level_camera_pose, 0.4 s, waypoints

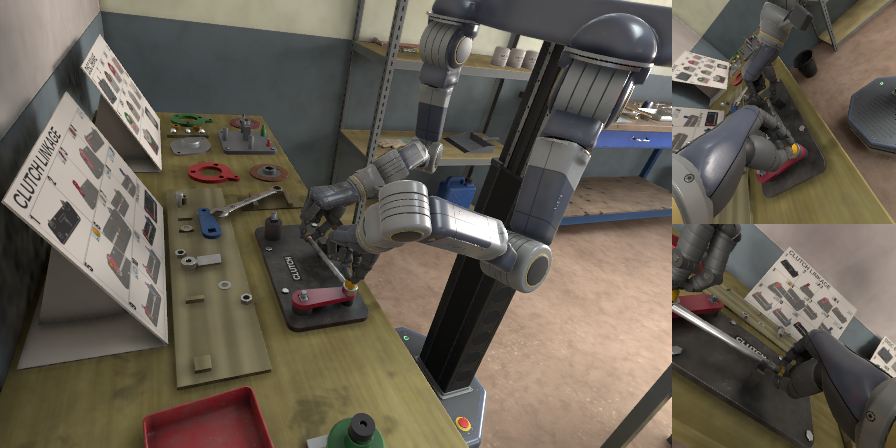R 15 487 752, -38 90 -22, -80 -44 -41, 4, tips 15 34 125, 16 62 125, 7 44 65, -10 41 58, -22 41 53. L 101 456 588, -1 100 2, 35 2 -94, 0, tips 15 -41 123, 24 -55 126, 6 -54 122, -10 -42 58, -21 -41 53. Base. Camera 527, 8 51 85, 99 -15 0
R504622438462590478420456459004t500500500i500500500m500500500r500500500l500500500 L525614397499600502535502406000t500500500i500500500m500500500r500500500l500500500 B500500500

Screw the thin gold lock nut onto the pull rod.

R504621438461590480421456458000t502518494i503483494m500501498r500501498l500501498 L525616397499600502535502406000t501498499i499504498m500497503l501500500
